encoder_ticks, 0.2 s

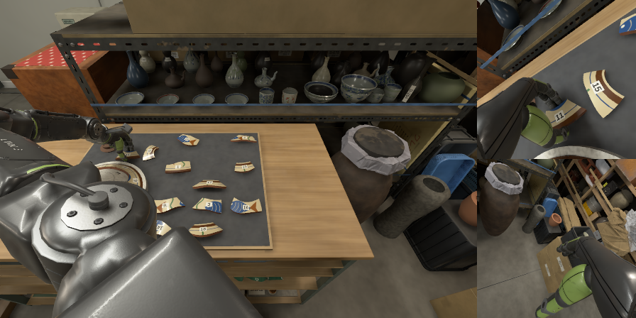R joints 47 93 -5 129 96 -92 39, 332 -352 363, 0 0 -100, 100 0 0, 96, tips 15 -12 123, 21 106 124, 4 106 125, -13 107 122, -28 104 102. L joints 72 110 -116 71 107 -18 11, 166 778 27, -2 -5 -100, -60 -80 5, 40, tips 15 -19 124, 24 -74 125, 6 -73 126, -10 -40 66, -21 -39 60. Torso joints 422. Base. Head 46 46. Camera 76 59 592, 49 50 -72, 71 -70 0
2580,3110,1989,3517,3135,1007,2489,96,15,-12,123,21,106,124,4,106,125,-13,107,122,-28,104,102,2868,3298,727,2860,3260,1841,2176,40,15,-19,124,24,-74,125,6,-73,126,-10,-40,66,-21,-39,60,422,0,0,2048,2566,2570

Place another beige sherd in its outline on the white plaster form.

2581,3111,1988,3517,3135,1008,2489,96,15,-12,123,21,106,124,4,106,125,-13,107,122,-28,104,102,2857,3308,752,2869,3250,1825,2182,22,16,-32,122,23,-68,124,6,-69,124,-10,-40,63,-21,-39,57,422,0,0,2048,2565,2570
